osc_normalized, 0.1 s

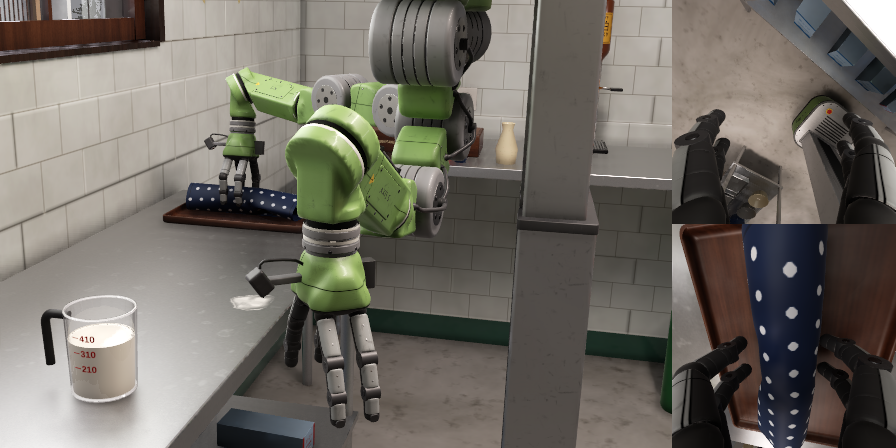R 570 -446 40, 0 18 -98, -1 -98 -18, 81, tips 18 -49 147, 18 48 147, -18 48 147, -18 -48 147. L 122 518 85, 0 0 -100, 57 -82 0, 126, tips 18 74 147, 18 -74 147, -18 -74 147, -18 74 147. Base. Camera -72 1331 484, 22 -94 -26, -97 -23 2

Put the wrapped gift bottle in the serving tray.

[-0.002, -0.004, 0.071, -0.066, 0.004, -0.002, -0.34, 0.000, 0.000, 0.000, 0.000, 0.000, 0.000, 0.000, 0.000, 0.000, 0.000, 0.000, 0.000, 0.000, 0.000, 0.000, 0.000, 0.000, 0.000, -1.00, 0.000, 0.000, 0.000, 0.000, 0.000, 0.000, 0.000, 0.000, 0.000, 0.000, 0.000, 0.000, 0.000, 0.000, 0.000]
